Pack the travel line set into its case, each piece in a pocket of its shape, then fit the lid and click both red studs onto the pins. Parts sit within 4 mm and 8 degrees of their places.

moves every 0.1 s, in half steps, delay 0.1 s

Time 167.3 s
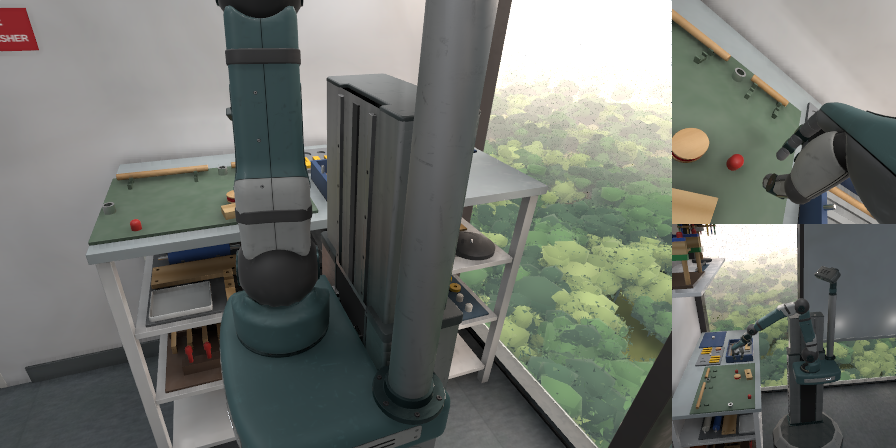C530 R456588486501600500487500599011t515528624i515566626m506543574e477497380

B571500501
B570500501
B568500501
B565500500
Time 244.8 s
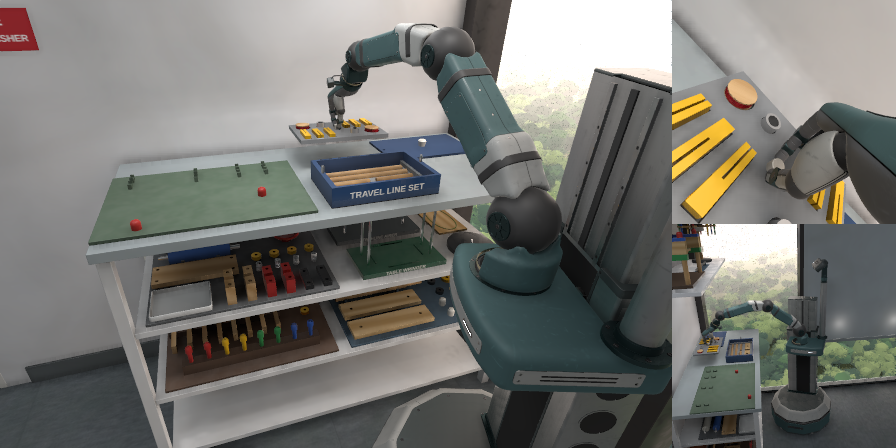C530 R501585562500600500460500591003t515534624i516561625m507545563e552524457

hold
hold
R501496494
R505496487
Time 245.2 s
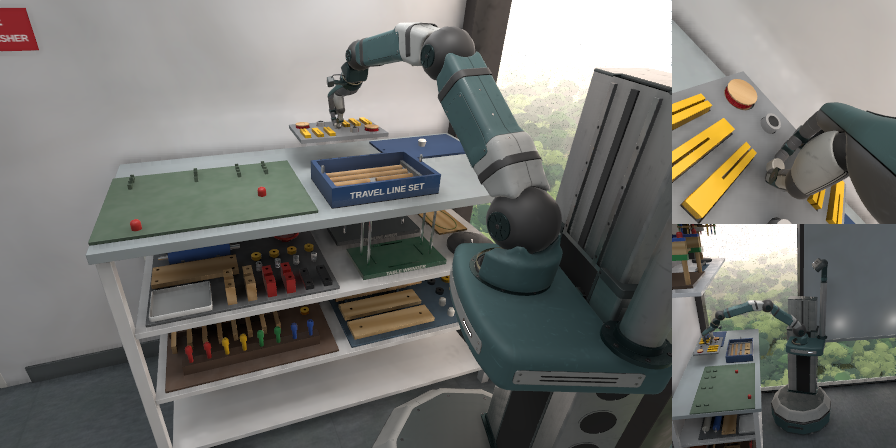C530 R501585562500600500460500591003t515534624i516561625m507545563e552523457

R512496474
R519498463502498500500
R524496448
R529496435
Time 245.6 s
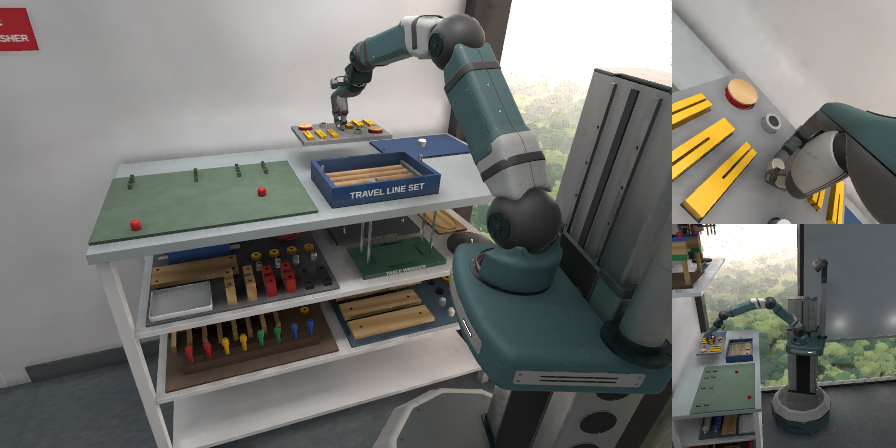C530 R504585555500600501459499591003t515534624i516561625m507545563e554518452

R535496420500498500500
R541498411500498498500
R544498405
R542496405
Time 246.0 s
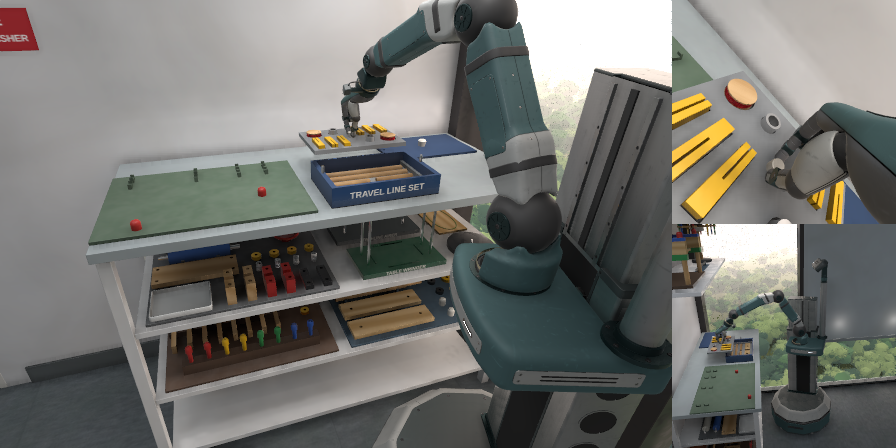C530 R512585538500600502458499591003t515534624i516561625m507545563e560507437

R542496407500498500500
R541498409500498498500
R537502418
R532508433
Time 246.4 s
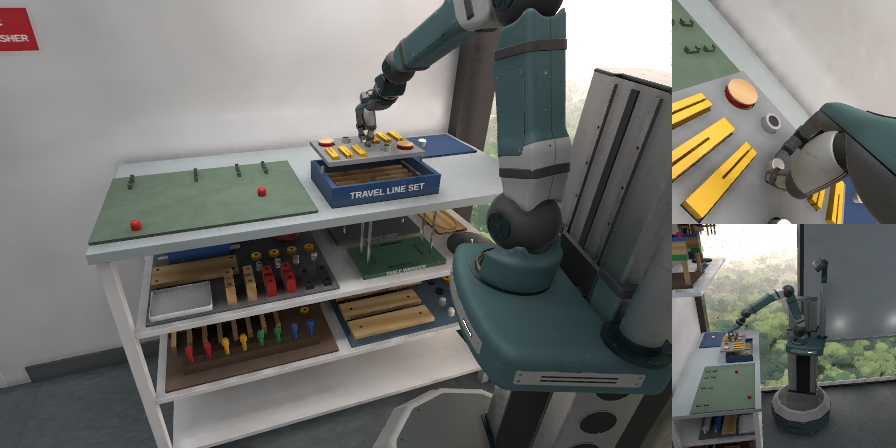C530 R521585517501600503457498590003t515534624i516561625m507545563e568499419

R520518455500500500500
R511526478
R504524491
R500516498
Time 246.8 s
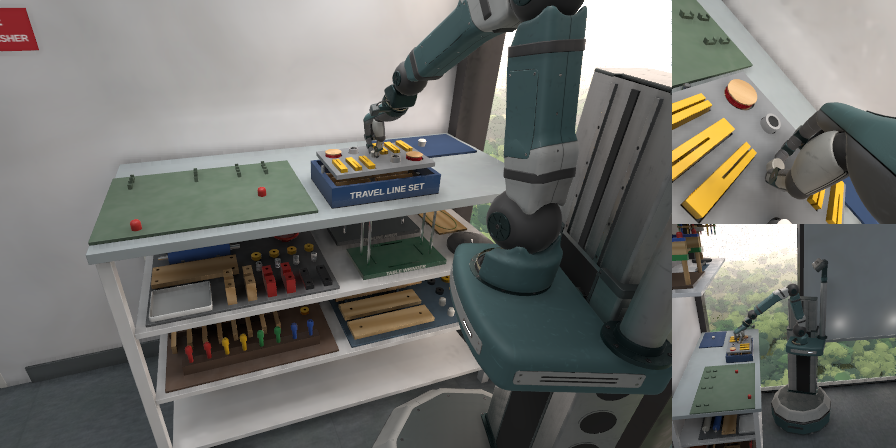C530 R525590509501600503457497590003t515534624i516561625m507545563e572497411

R500506500
hold
hold
hold
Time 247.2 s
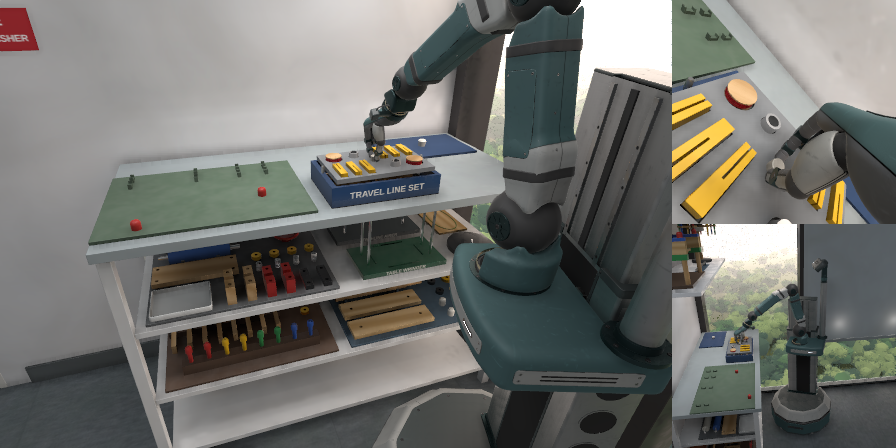C530 R525592509501600503457498590003t515534624i516561625m507545563e571497412

R500500500
R500502500
R500506500
R500510500
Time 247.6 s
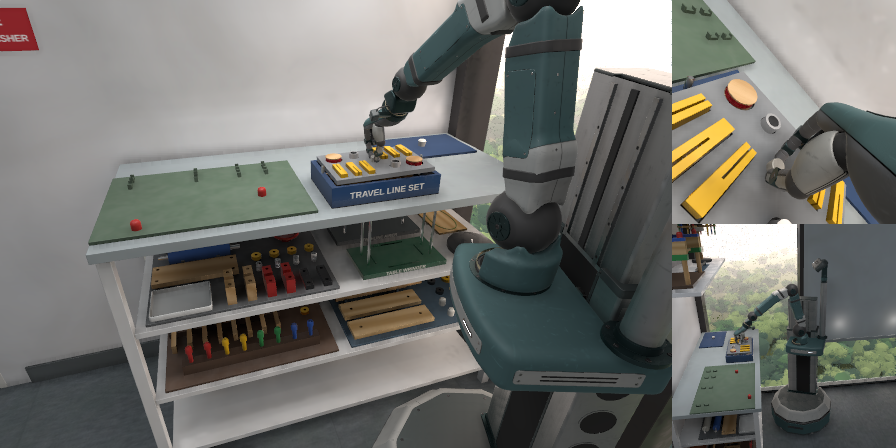C530 R525592509501600503457498590003t515534624i516561625m507545563e571497413

R500508500
R500504500
hold
hold
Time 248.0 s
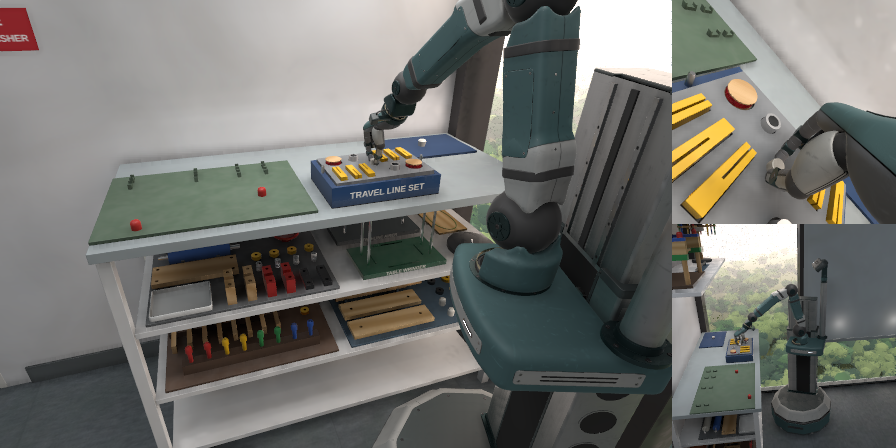C530 R525594509501600503457498590003t515534624i516561625m507545563e571497414

hold
R500500500
R500504500
R500510500
R500516498
R500518498
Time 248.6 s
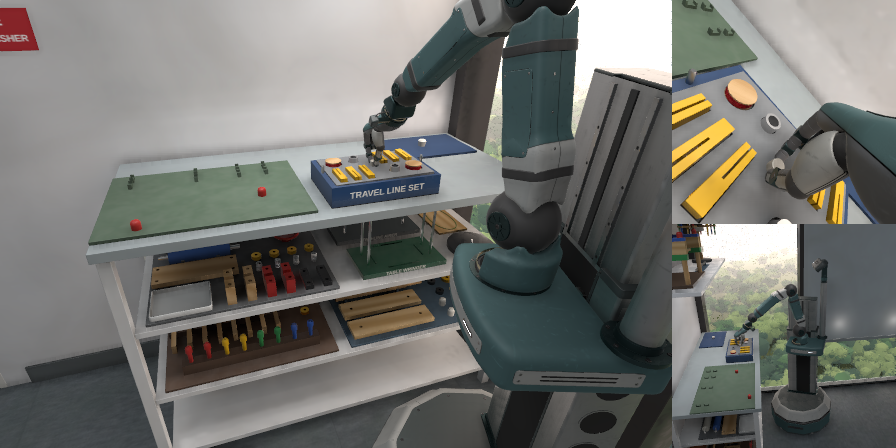C530 R525596509501600503457498590003t515534624i516561625m507545563e570497415

R502518500
R502512500
R500506500
hold
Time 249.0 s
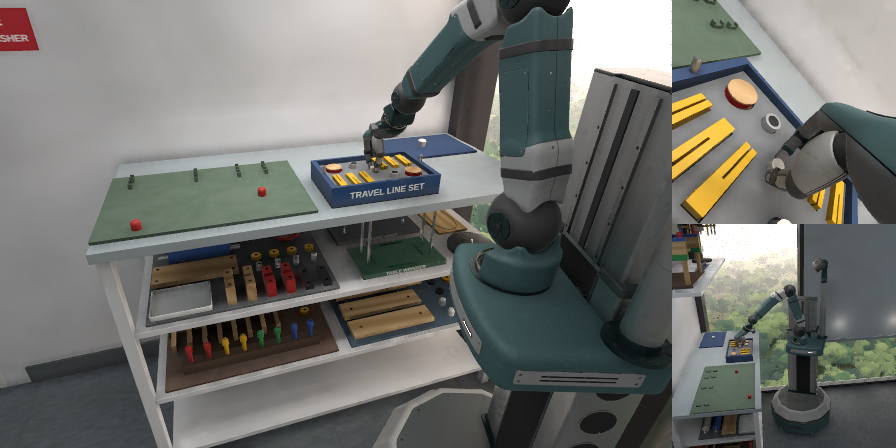C530 R525600509501600503457498590003t515534624i516561625m507545563e569498417

hold
R500500500t503518494i503482493
Rt501506498i501494498
Rt500499500i500501500
Rt500497500i500503500
Rt500495500i500504500
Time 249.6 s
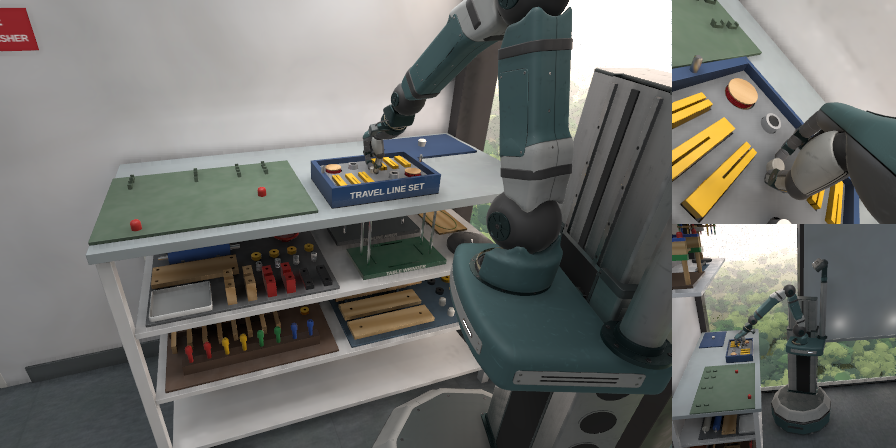C530 R525600509501600503457498590006t515533624i516563625m507545563e569498417

Rt500493500i500505500m500499505
Rt500495500m500499506
Ri499501500m500501507
R502498500m499500506
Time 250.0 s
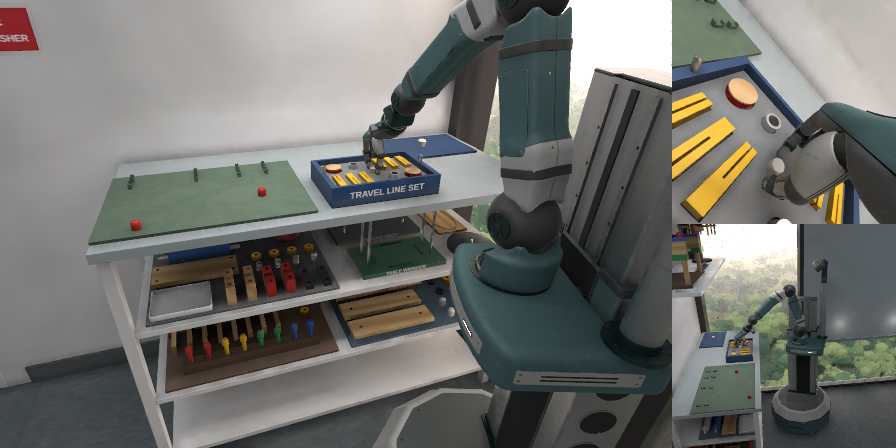C530 R525600509501600503457498590014t515526624i516568625m507544568e569498417

R502482500m499500505
R500462500
R500446500m500500502
R500442500
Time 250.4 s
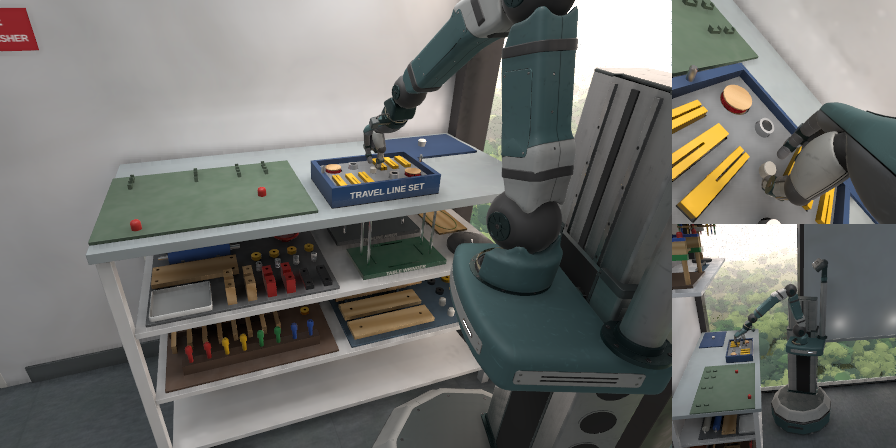C530 R525595509501600503457498590014t515526624i515567625m506544573e570497415

R500464500
hold
hold
R500500500
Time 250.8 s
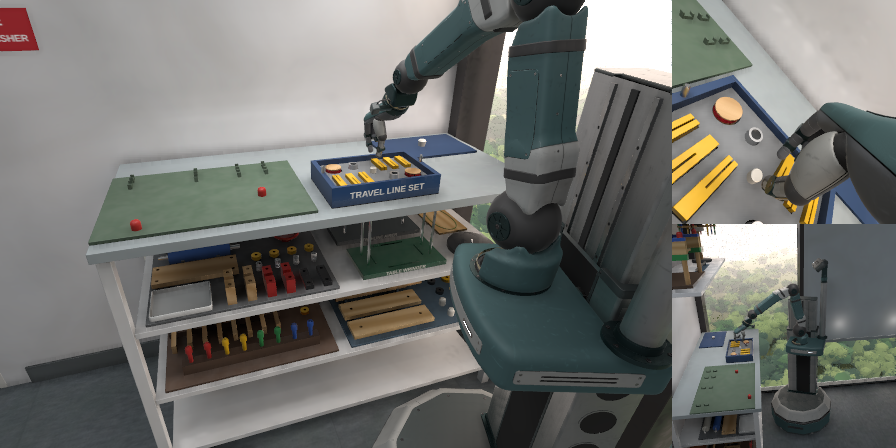C530 R525589509501600503457498590014t515526624i515567625m506544574e572497411

R503498505t500496500i500504500
R518494529500506500500
R534492557498514500500
R548494579498518500500
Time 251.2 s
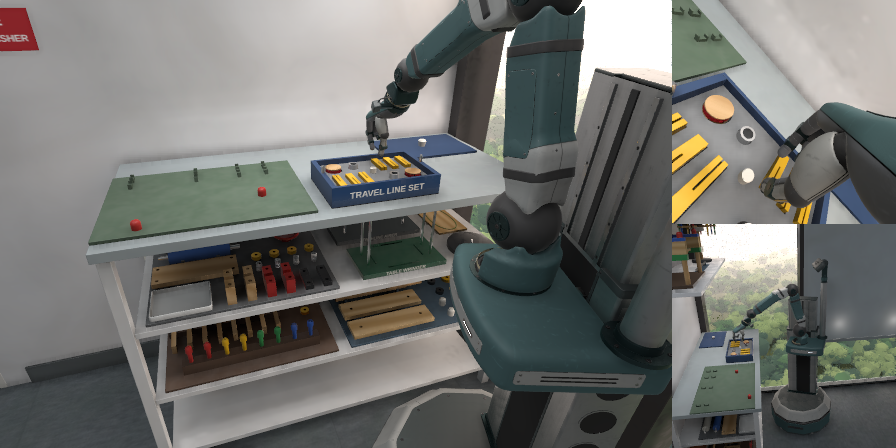C530 R528588513501600503460498592019t515523624i515571625m506544574e572497412

R557498591500518500500
R560500596500518500500
R560502596500518500500
R562502596500516500500
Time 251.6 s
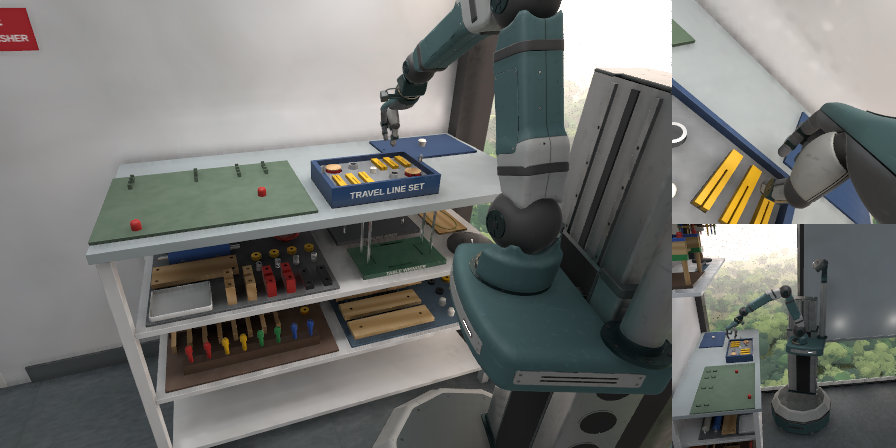C530 R539587533501600501473499596020t515522624i515571625m506544574e570500425

R562502596502516500500
R562502596502516500500
R562502596500514500500
R562504596500512500500
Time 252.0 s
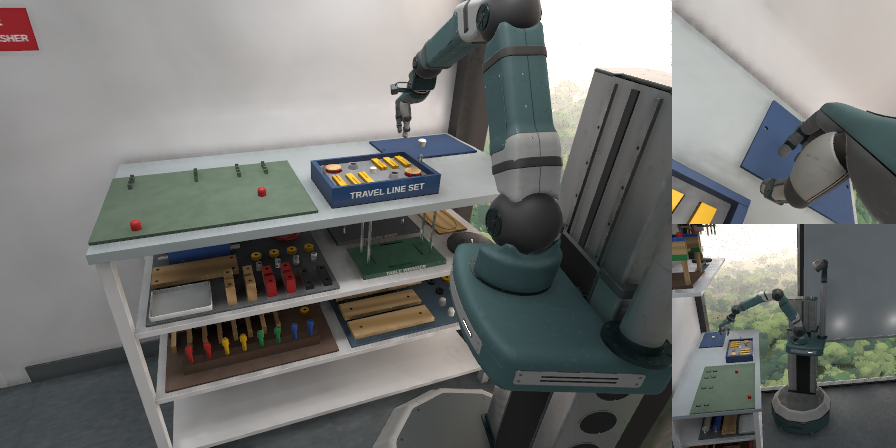C530 R551588554501600500485500599020t515522624i515571625m506544574e571507440

R562506596502512500500
R561512594502512500500
R559522591502512500500
R556536587502510500500
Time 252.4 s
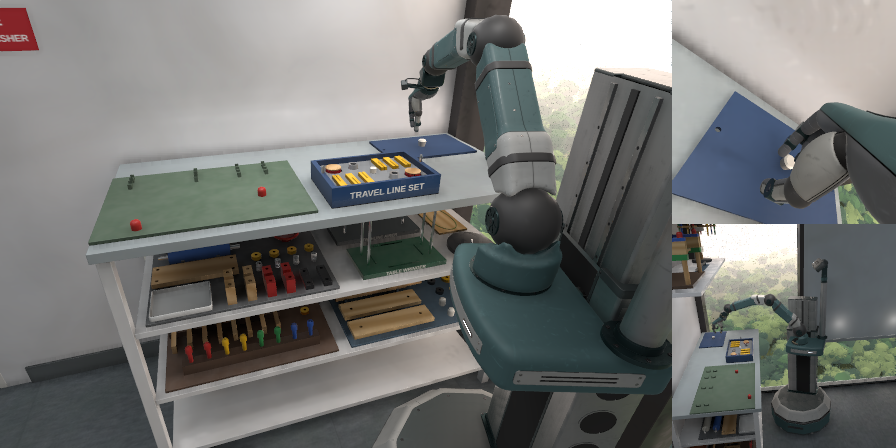C530 R564590574500600500494500600020t515522624i515571625m506544574e573519457

R550544579502508500500
R539544562502506500500
R527536543502504500500
R514520520
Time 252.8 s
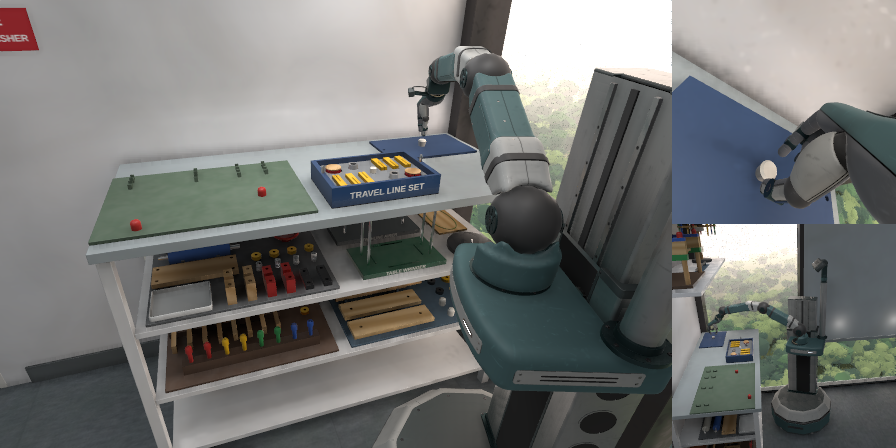C530 R574599590500600499500501600020t515522624i515571625m506544574e577537472

R505506505
R500500500500500500500
hold
R500500500
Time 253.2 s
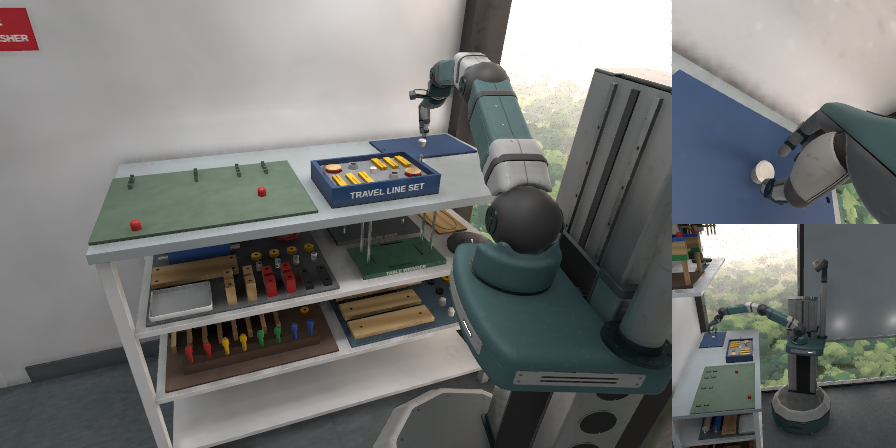C530 R575600591500600500501500600020t515522624i515571625m506544574e578541474

R500500500
R500516500
R500532500
R498534500
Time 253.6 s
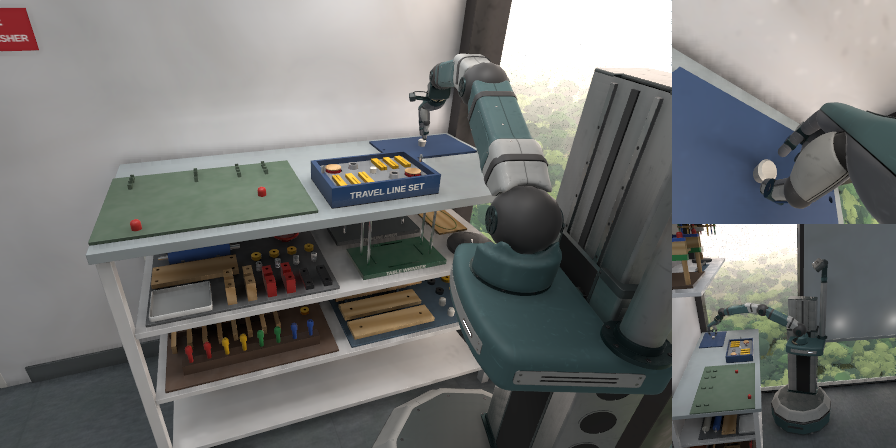C530 R575603591500600500501500600020t515522624i515571625m506544574e578541475

R498526500
R500516500
hold
hold
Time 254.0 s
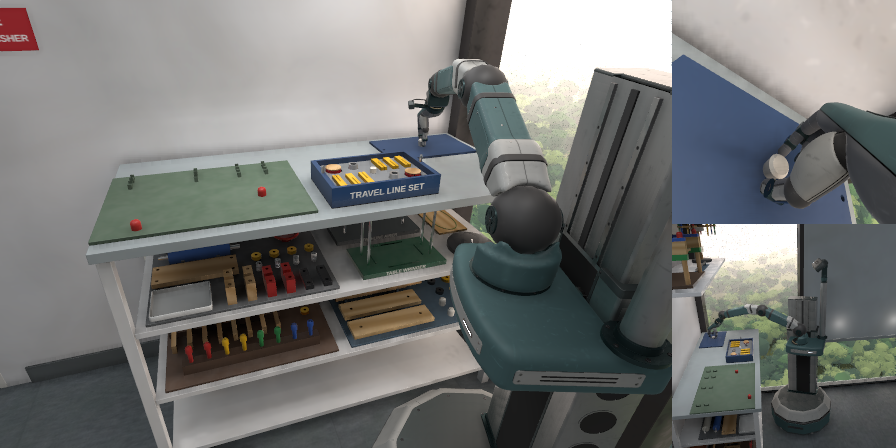C530 R575608591500600500501500600020t515522624i515571625m506544574e578542475

Rt500504500i500495500
hold
Rt500504500i500495500
Rt500503500i500495500
Rt500503500i500495500
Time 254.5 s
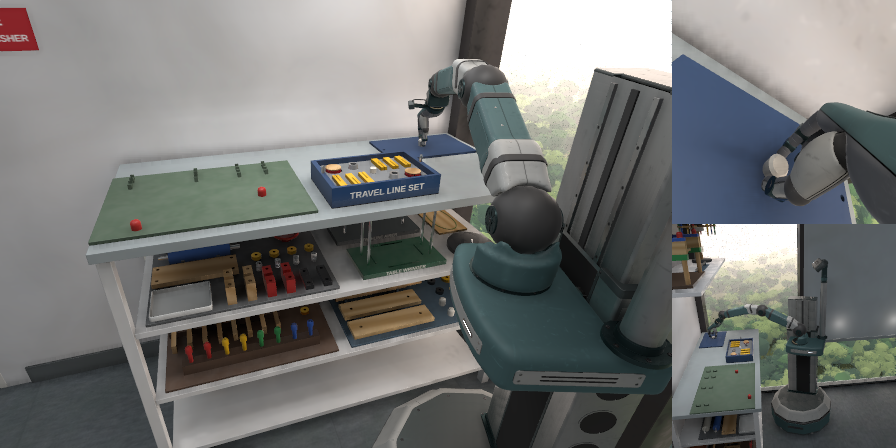C530 R575608591500600500501500600014t515526624i515567625m506544574e578542475

Rt500499500i500499500
Rt500505499i501493498m500500499
Rt501512497i502486496m500500497
Rt502518495i503482494
Rm500500497
Rt502518495m500500497
Ri502483494m500500497
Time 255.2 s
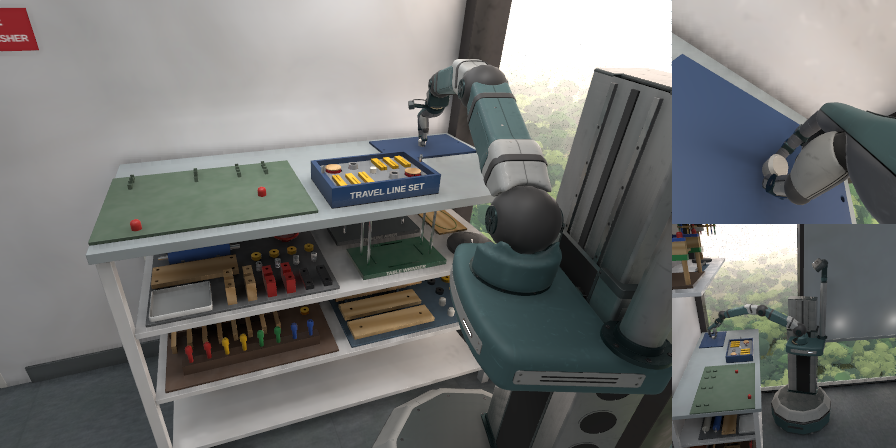C530 R575608591500600500501500600011t515528624i516563625m506544570e578542475

Rm500500497
Rm500500497
R500488500
R500474500m500500497
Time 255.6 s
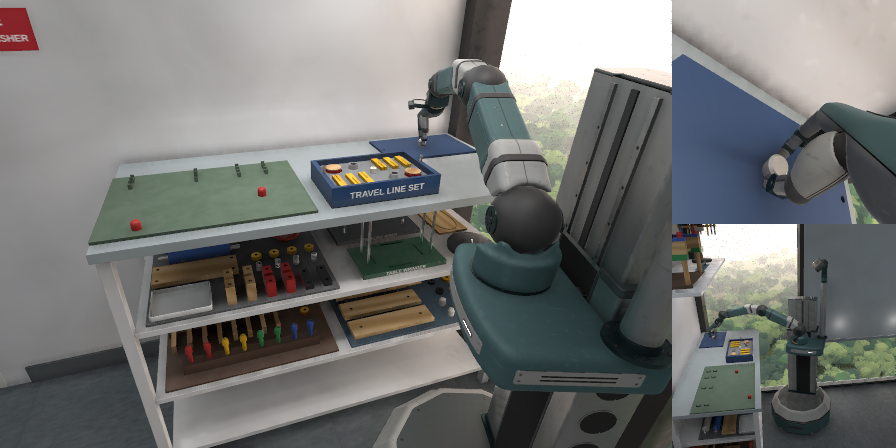C530 R575608591500600499500501600011t515528624i515563625m506544567e578542475

R500448500
R500428498
R500418498m500501498
R500422500
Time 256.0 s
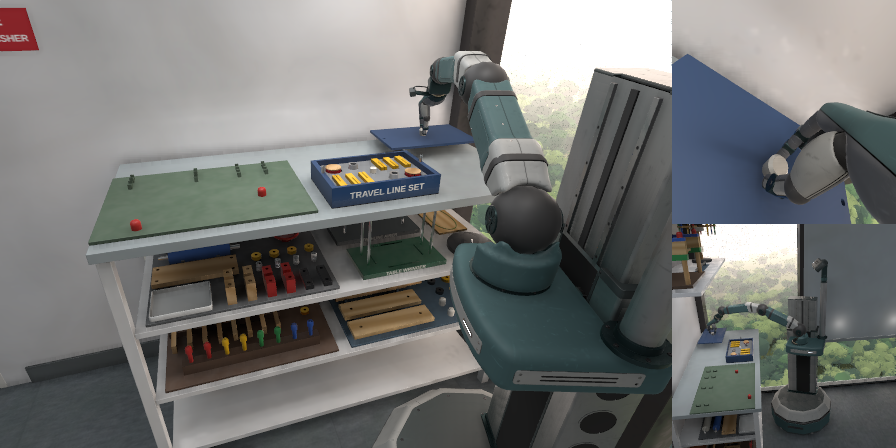C530 R575596592500600500501500600011t516528624i515563625m506544564e578541474

R500442500
R500466498
R500484498
hold
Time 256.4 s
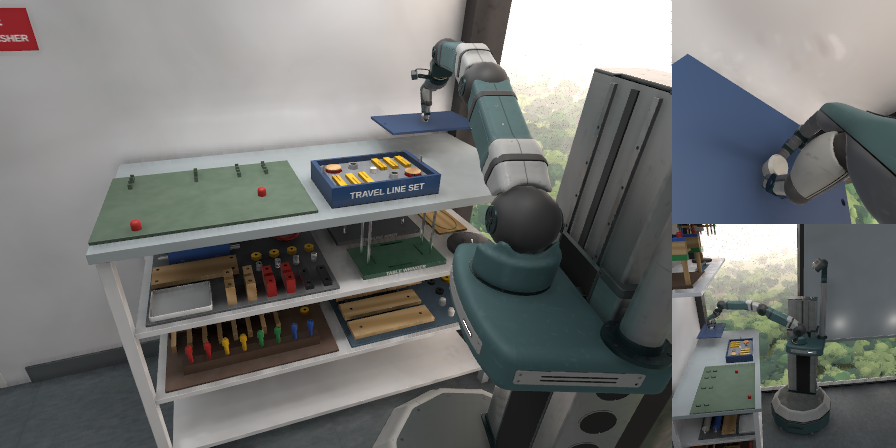C530 R575585591500600500501500600011t516528624i515563625m506545563e578541474

R498496500
hold
R500498500 B501500501
B507500510
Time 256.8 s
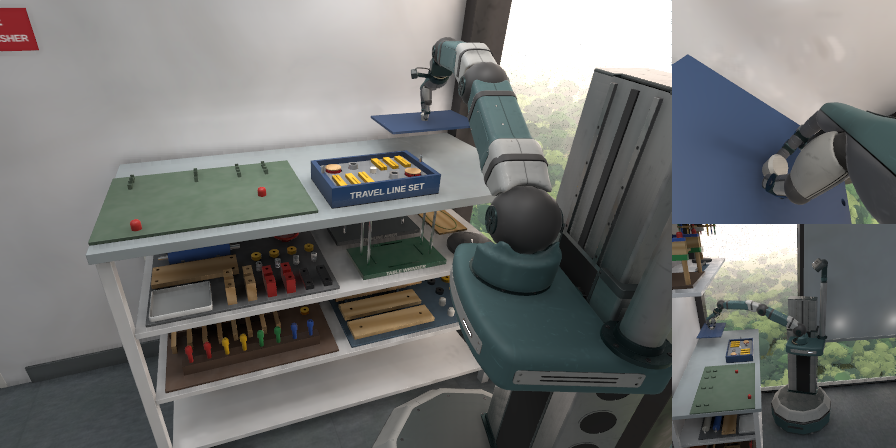C530 R574585591500600500500500600011t516528624i515563625m506545563e578541474

B517500524
R492496498 B528501538
R494498498 B537501546
B543501553
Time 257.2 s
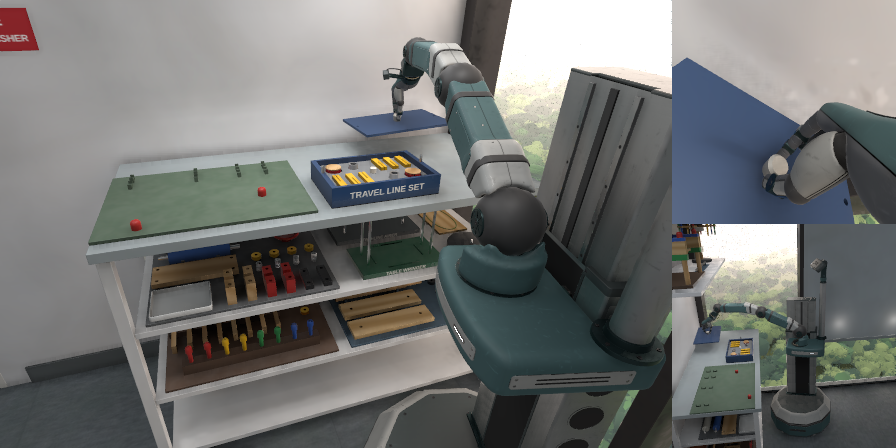C530 R545585588500600500490500599011t516528624i515563625m506545563e564541473

B545501558
R499496497 B543501558
Rt498518495 B537501551
B528500539
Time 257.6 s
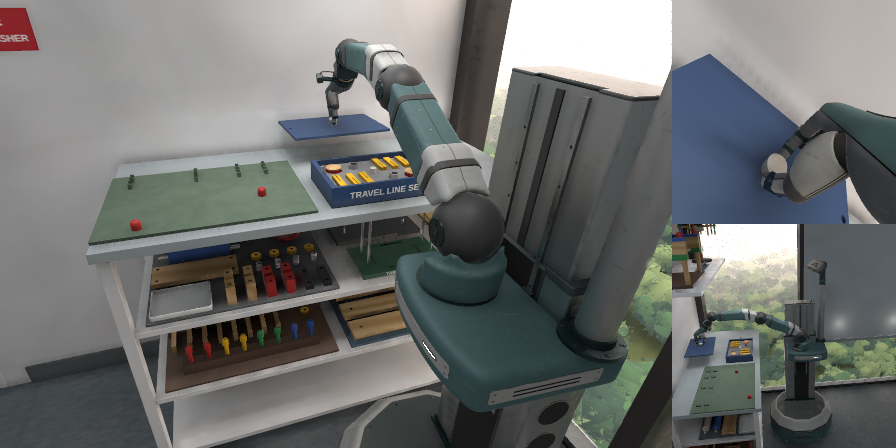C530 R492585575500600500472501596011t519528624i515563625m506545563e532541465

R502498501 B517500524
R503498502 B508499509
Rt495517494 B512499502
R498496499 B524499501
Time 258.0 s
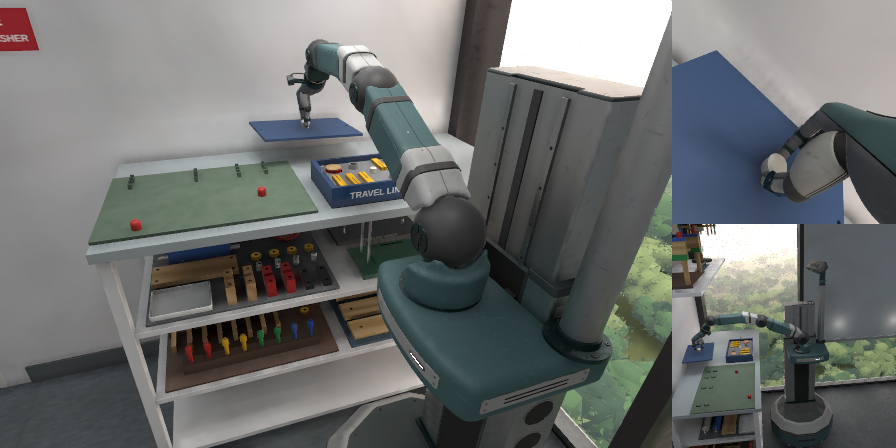C530 R476585569500600499467501594011t519528624i515563625m506545563e518541460

B533500501
B529499500
B515499498
Rt494517495
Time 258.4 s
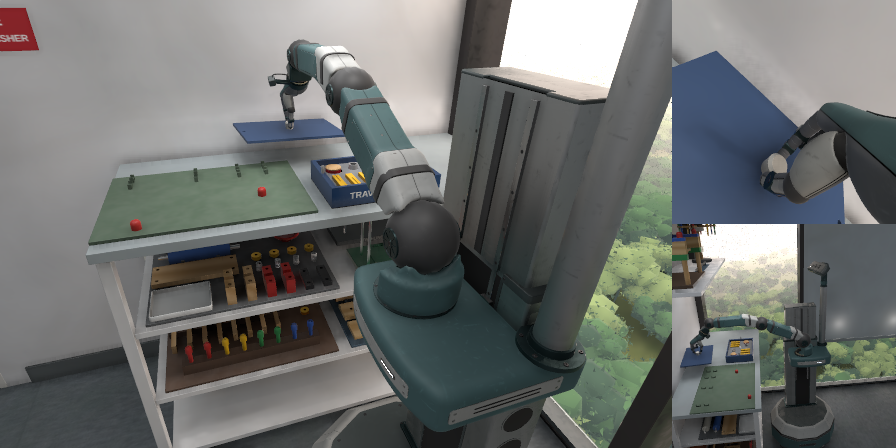C530 R464585565500600500467500594011t519528624i515563625m506545563e507541456

hold
hold
hold
hold
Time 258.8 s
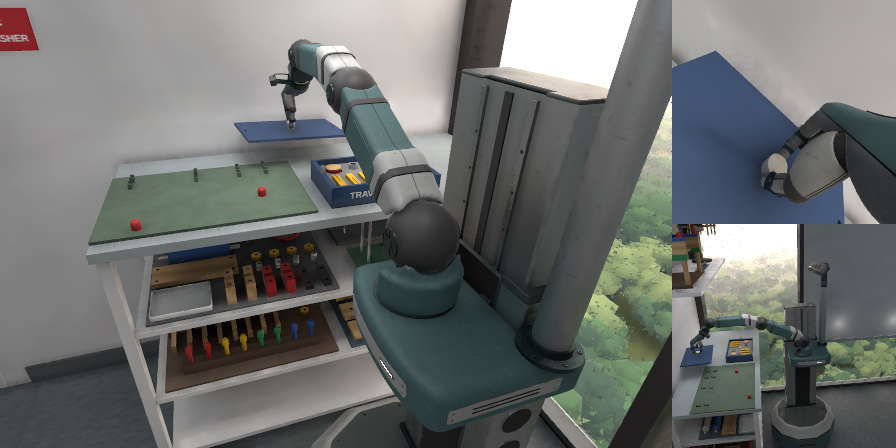C530 R465585566500600500467501594011t519528624i515563625m506545563e507541456

Rt493517494
hold
hold
hold
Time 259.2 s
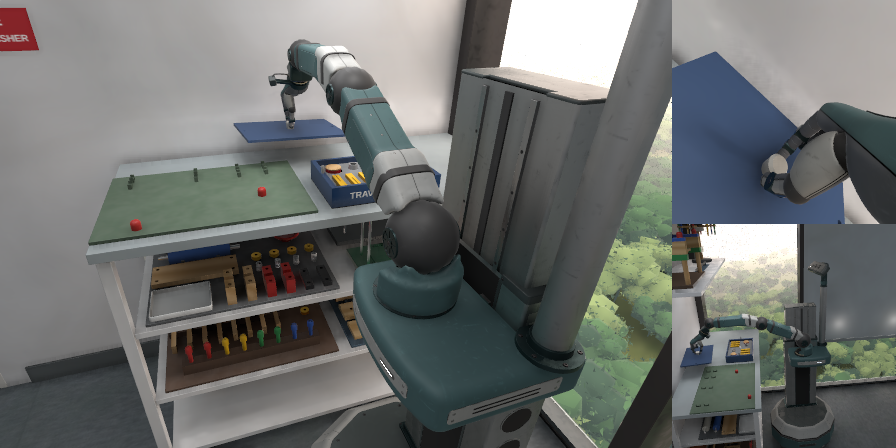C530 R464585565500600499467501594011t518528624i515563625m506545563e507541456

R505498496 B500500500
R511498490
R517496480
R526496471501500498500
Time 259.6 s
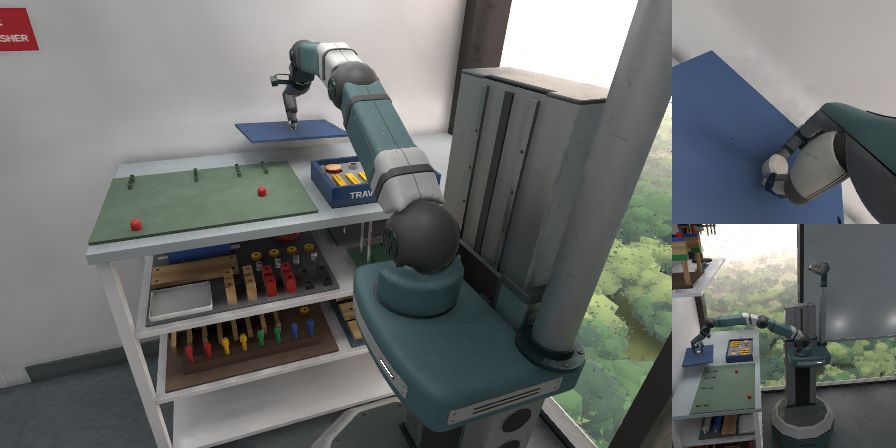C530 R466585564500600500467500594011t516528624i515563625m506545563e508538455

R538496460
R548494450502500497500
R559494441502500497500
R566494433500500496500t502517496i503482494
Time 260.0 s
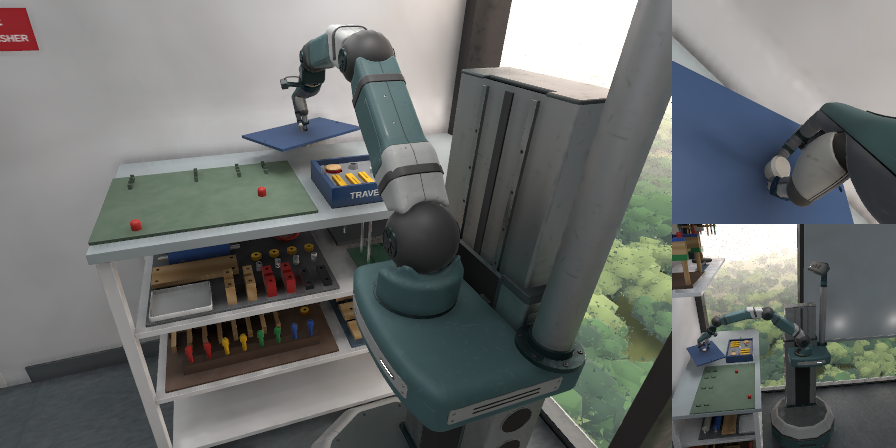C530 R475585555502600501467499595010t509528623i515563625m506545563e512524446

R572494432500502496500t505516496
R575496431500502496500
R573496430500504496500
R575496431500504496500t505518495i503483494
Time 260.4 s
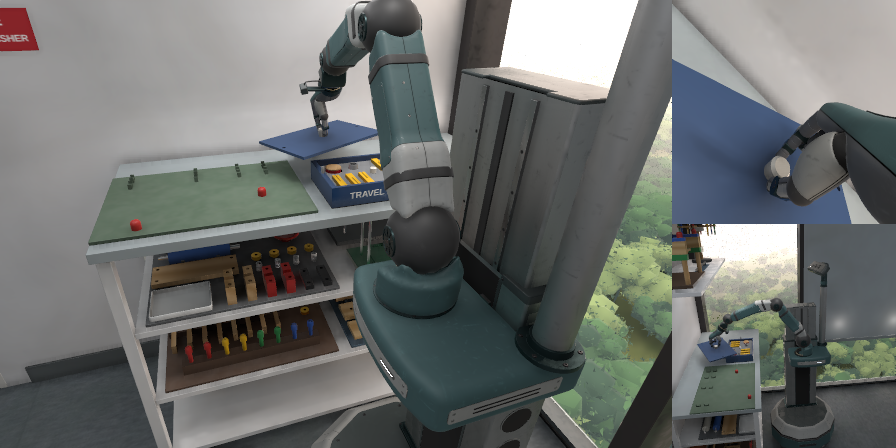C530 R491584540505600503469499595011t510528624i516563625m506545563e520510431

R575494431499504494500
R575494431499504494500
R575496431500506496500
R574496433500506496500
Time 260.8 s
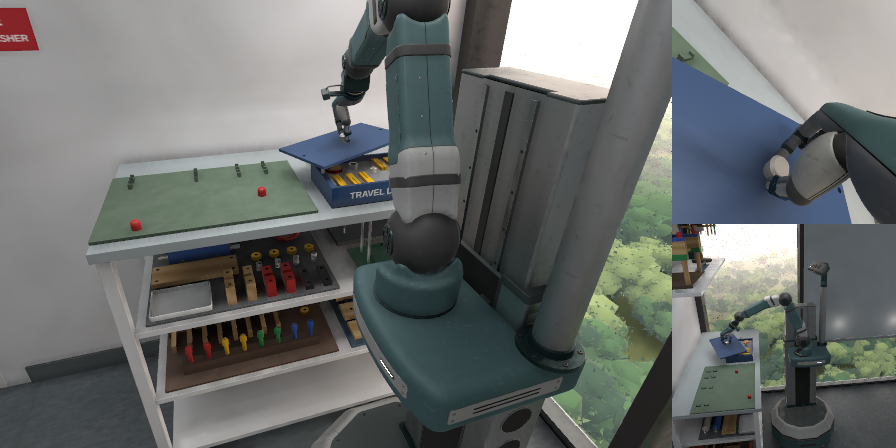C530 R507584525509600504472499596011t512528624i516563625m506545563e526502416

R567496441499506494500
R557496451498506496500
R546498461499504497500t505518495i502484494
R536500470499504497500
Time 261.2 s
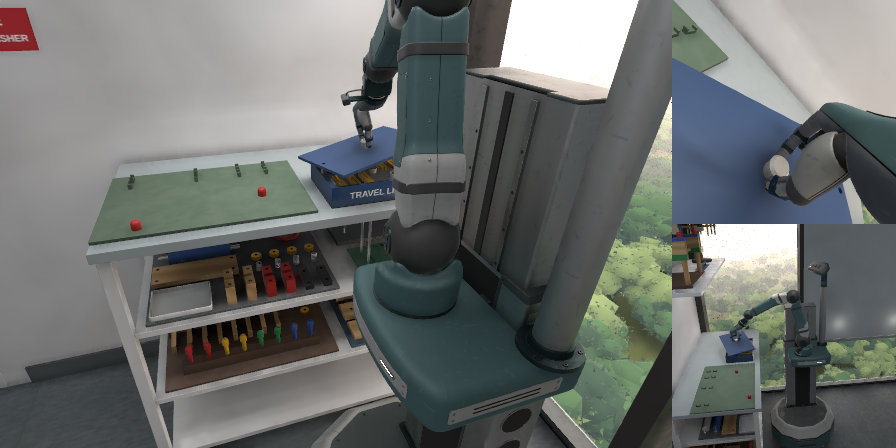C530 R520583513512599504477499597011t512528624i516563625m506545563e530498403

R525504480
R515504491
R508502495
R503500499500500500500
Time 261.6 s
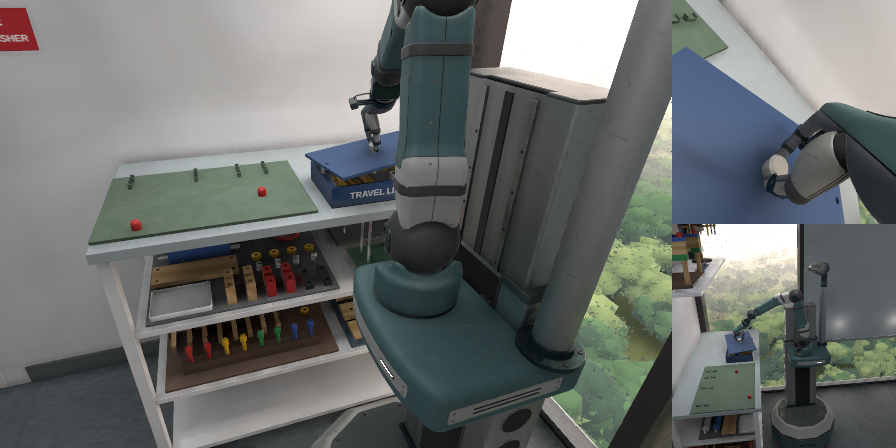C530 R524584509513599503478499598011t515528624i517563625m506545563e531497399

hold
hold
R501498498500502500500
R501498498499504502500
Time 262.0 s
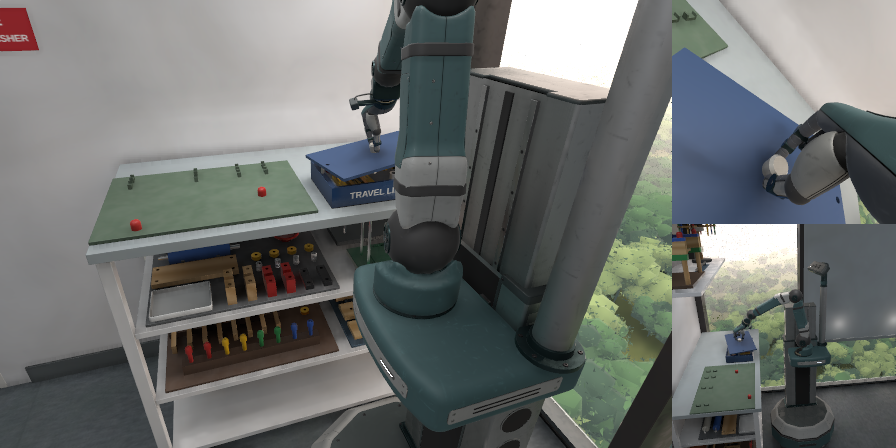C530 R525585509513599503479499598011t515528624i517563625m506545563e531497399

R502498501500506504500
R503500502500508504500
R503500502500512507500
R503500502499514509500
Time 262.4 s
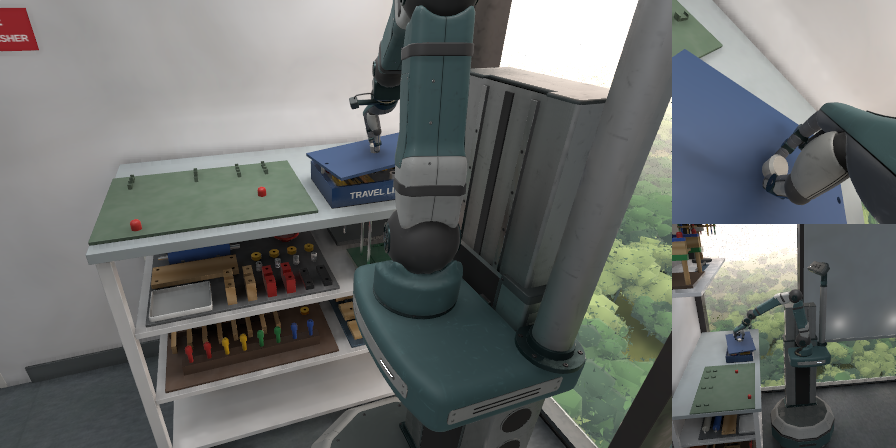C530 R525585509510600502484499599011t515528624i517563625m506545563e531497399

R503500502498516511500
R503500502498516511500t503519495i501484495
R503500502499512509500
R503500502500510507500
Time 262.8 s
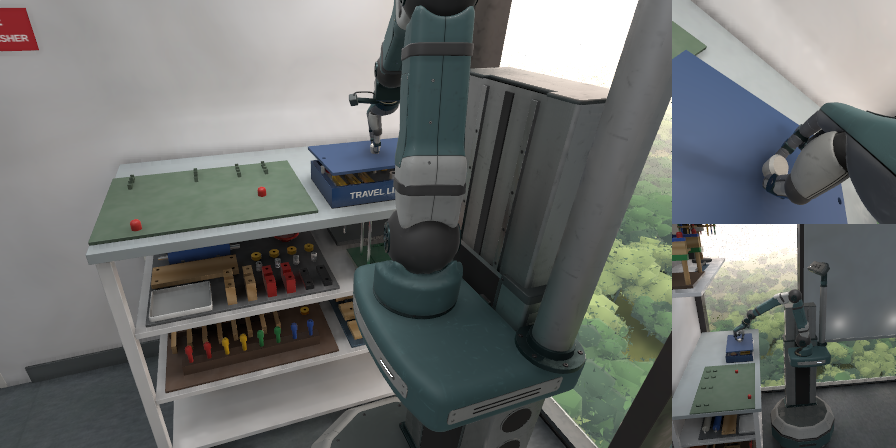C530 R525585510502600500495500600011t515528624i515563625m506545563e531497400

hold
R500498500501504503500
hold
hold
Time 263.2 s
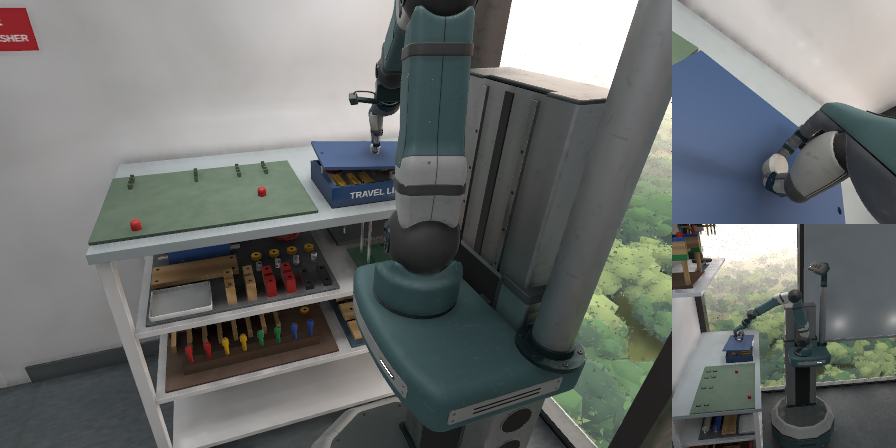C530 R525586510499600501500499600010t517529624i515564626m506545563e531497400

R500498504
R498498511
R498498515t500517495i503482494
R496498514503498499500
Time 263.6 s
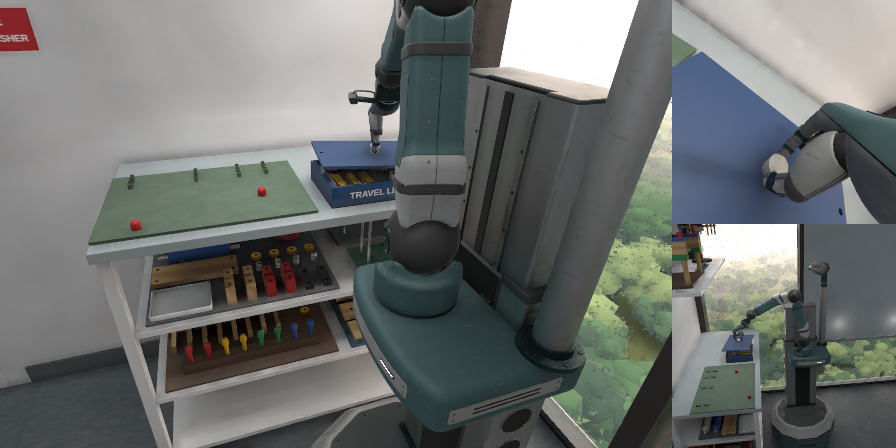C530 R525586511499600501500499600010t517529624i515564626m506545563e531497401

R497498508
hold
hold
R498498499
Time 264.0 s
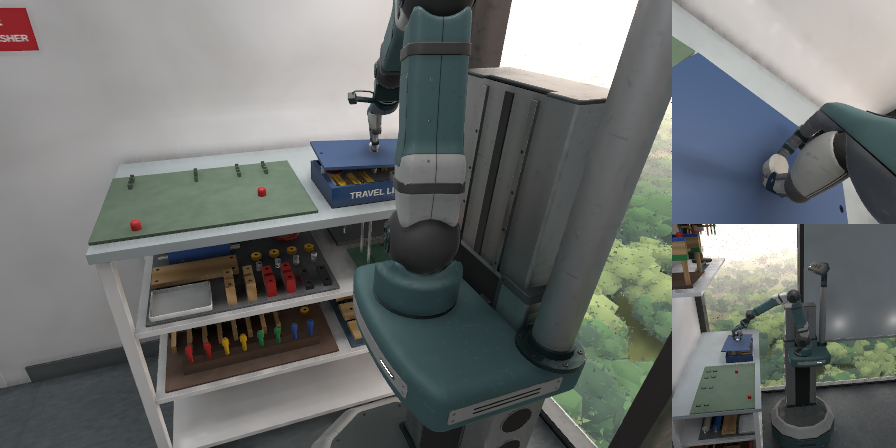C530 R525586513499600502499498600010t516529624i515564626m506545563e531498403

R499500497
R499506494
R499510494
R499512497
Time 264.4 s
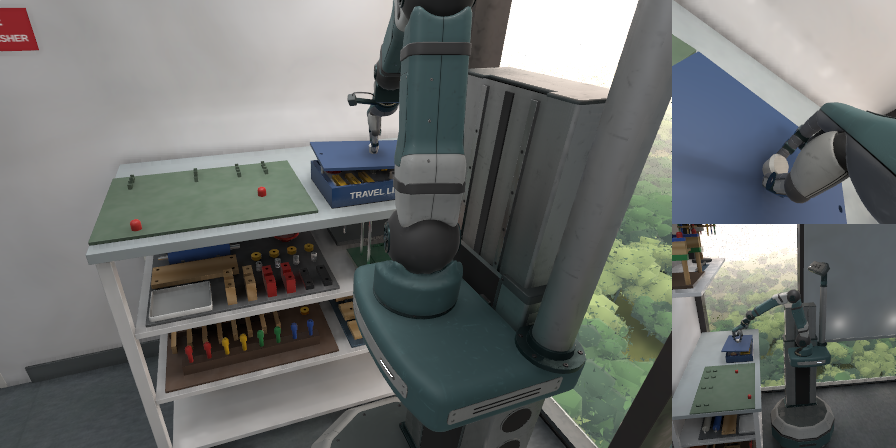C530 R525587512499600502499498600010t516529624i515564626m506545563e531498402

R500510500
R500508500
hold
R500502500
